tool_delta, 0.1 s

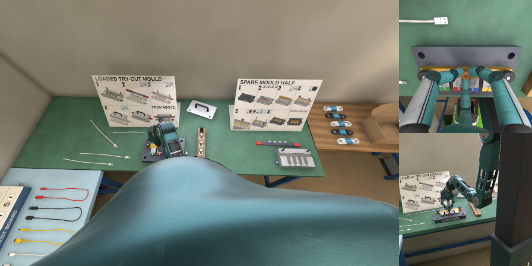R -196 765 332, -1 100 1, 85 2 -52, 11, tips 0 -13 151, 12 7 151, -12 7 151. Base. Camera 821, 0 89 46, 100 0 0

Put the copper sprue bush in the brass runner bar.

R500501502500500500489t500513493i485491491m516491490 B500500500
